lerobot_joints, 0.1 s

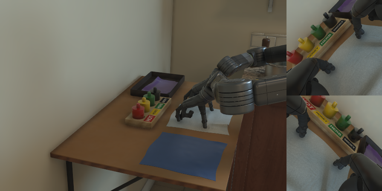R joints 68 30 -80 108 -144 78 -114, 487 -44 914, 2 0 -100, 98 20 2, 96, tips 15 -11 124, 24 104 125, 6 104 125, -10 40 66, -21 39 60. L joints 85 43 -101 116 42 -64 75, 471 115 914, 2 -1 -100, -98 20 -2, 96, tips 15 10 123, 24 -104 125, 7 -105 125, -10 -40 66, -21 -39 59. Torso joints 321. Base. Camera 145 1395 1531, 37 -86 -36, -92 -40 1
{"right_j1.pos": 68.4, "right_j2.pos": 29.7, "right_j3.pos": -79.8, "right_j4.pos": 107.8, "right_j5.pos": -143.8, "right_j6.pos": 78.0, "right_j7.pos": -113.8, "right_grip.pos": 100, "right_thumb_x.pos": 15.1, "right_thumb_y.pos": -10.6, "right_thumb_z.pos": 123.5, "right_index_x.pos": 24.1, "right_index_y.pos": 103.6, "right_index_z.pos": 125.1, "right_middle_x.pos": 6.5, "right_middle_y.pos": 104.1, "right_middle_z.pos": 125.2, "right_ring_x.pos": -9.8, "right_ring_y.pos": 40.5, "right_ring_z.pos": 66.0, "right_little_x.pos": -21.0, "right_little_y.pos": 39.5, "right_little_z.pos": 59.6, "left_j1.pos": 85.3, "left_j2.pos": 42.7, "left_j3.pos": -100.8, "left_j4.pos": 115.5, "left_j5.pos": 42.1, "left_j6.pos": -64.2, "left_j7.pos": 75.1, "left_grip.pos": 100, "left_thumb_x.pos": 14.6, "left_thumb_y.pos": 10.0, "left_thumb_z.pos": 123.5, "left_index_x.pos": 23.7, "left_index_y.pos": -103.7, "left_index_z.pos": 124.7, "left_middle_x.pos": 6.5, "left_middle_y.pos": -104.5, "left_middle_z.pos": 125.5, "left_ring_x.pos": -9.8, "left_ring_y.pos": -40.0, "left_ring_z.pos": 66.4, "left_little_x.pos": -21.3, "left_little_y.pos": -39.2, "left_little_z.pos": 59.5, "t1.pos": 321.0, "forward.pos": 0.0, "left.pos": 0.0, "turn_left.pos": 0.0}

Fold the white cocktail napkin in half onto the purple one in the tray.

{"right_j1.pos": 68.3, "right_j2.pos": 29.8, "right_j3.pos": -79.9, "right_j4.pos": 107.5, "right_j5.pos": -144.1, "right_j6.pos": 77.6, "right_j7.pos": -113.8, "right_grip.pos": 99, "right_thumb_x.pos": 15.1, "right_thumb_y.pos": -6.6, "right_thumb_z.pos": 124.5, "right_index_x.pos": 24.1, "right_index_y.pos": 102.6, "right_index_z.pos": 125.1, "right_middle_x.pos": 6.5, "right_middle_y.pos": 102.1, "right_middle_z.pos": 125.2, "right_ring_x.pos": -9.8, "right_ring_y.pos": 40.5, "right_ring_z.pos": 66.0, "right_little_x.pos": -21.1, "right_little_y.pos": 39.5, "right_little_z.pos": 59.3, "left_j1.pos": 85.2, "left_j2.pos": 42.7, "left_j3.pos": -100.8, "left_j4.pos": 115.3, "left_j5.pos": 42.1, "left_j6.pos": -64.0, "left_j7.pos": 75.0, "left_grip.pos": 100, "left_thumb_x.pos": 15.6, "left_thumb_y.pos": 8.0, "left_thumb_z.pos": 124.5, "left_index_x.pos": 23.7, "left_index_y.pos": -101.7, "left_index_z.pos": 125.7, "left_middle_x.pos": 6.6, "left_middle_y.pos": -101.5, "left_middle_z.pos": 125.5, "left_ring_x.pos": -9.8, "left_ring_y.pos": -40.1, "left_ring_z.pos": 66.5, "left_little_x.pos": -21.0, "left_little_y.pos": -39.4, "left_little_z.pos": 59.8, "t1.pos": 320.8, "forward.pos": -0.1, "left.pos": 0.1, "turn_left.pos": 0.0}
